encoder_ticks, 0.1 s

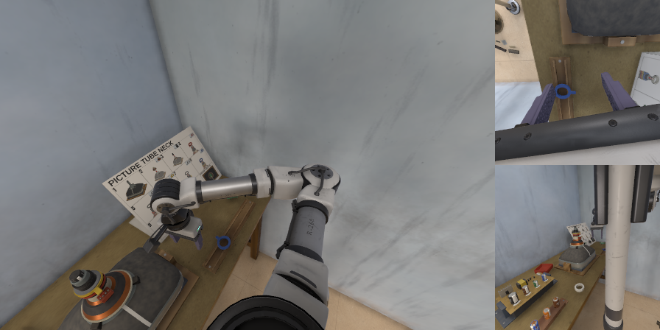R joints 19 88 -91 134 -93 91 -62, 472 262 173, 0 1 -100, 5 100 1, 70. Torso joints 668. Base. Head 13 41. Camera 252 19 727, 73 17 -66, 23 -97 0
2260,3044,1013,3568,993,3080,1339,70,668,0,0,2048,2196,2515

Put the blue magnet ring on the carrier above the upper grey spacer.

2331,3031,954,3550,946,3048,1134,70,668,0,0,2048,2198,2516
